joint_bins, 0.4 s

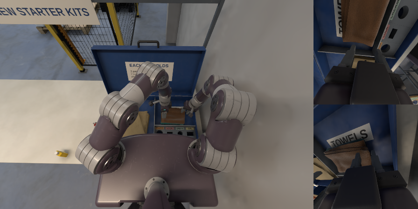R joints 14 44 67 54 42 22 -43, 409 -218 871, 3 25 -97, -17 -95 -25, 32. L joints -35 58 22 82 11 26 -65, 375 -52 930, -14 -1 -99, -99 -1 14, 60. Torso joints 892. Base. Head 0 62. Camera 7 -2 1749, 47 0 -88, 0 -100 0

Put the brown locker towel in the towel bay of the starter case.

149 134 139 107 150 156 90 104 128 128 128 128 128 128 128 163 128 128 128 128 128 128
